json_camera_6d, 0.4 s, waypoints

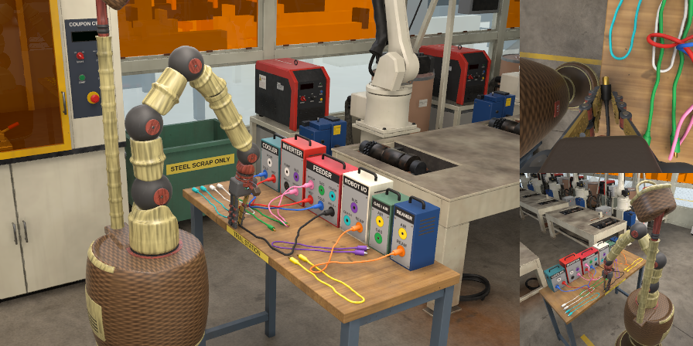R -85 176 2293, -16 89 44, 77 -16 61, 20. Base. Camera 958, 1 -94 -34
{"arm": {"position": [-0.085, 0.176, 2.293], "rotation": [-0.613, -0.436, 0.659, 0.773, -0.161, 0.613], "gripper": 0.020}, "base": [0.000, 0.000, 0.000]}

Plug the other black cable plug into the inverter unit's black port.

{"arm": {"position": [-0.075, 0.125, 2.273], "rotation": [-0.594, -0.444, 0.671, 0.789, -0.159, 0.594], "gripper": 0.000}, "base": [0.000, 0.000, 0.000]}
